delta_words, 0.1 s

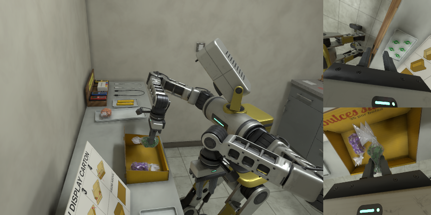R -22 604 885, -19 98 -3, -15 0 99, 19. L 170 551 526, 1 100 0, -94 1 -35, 36. Base. Camera 733, 2 44 90, 100 -5 0

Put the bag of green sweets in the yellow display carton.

R left 10 down 43 away 1 tipaway 0 close 1 L right 0 B500500500
